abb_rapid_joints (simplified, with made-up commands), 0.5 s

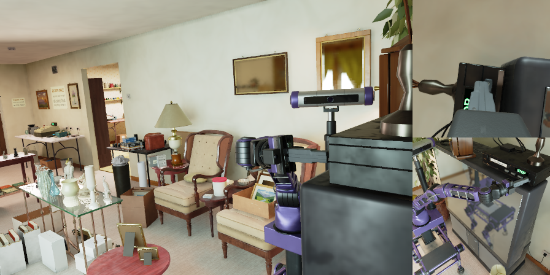R joints -23 44 3 38 89 51 6, 638 489 1442, 23 97 11, 3 10 -99, 0. Torso joints 113. Camera 1203 785 1593, -66 -73 -16, -73 68 -8
MoveAbsJ [-23.2,43.8,3.2,37.6,88.8,50.8,5.8], v10, fine, tool0;
g_MoveTo 0.0;
Set_torso [113.0];

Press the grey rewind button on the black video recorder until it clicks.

MoveAbsJ [-24.5,45.5,3.0,35.3,88.1,49.7,6.6], v30, fine, tool0;
g_MoveTo 0.4;
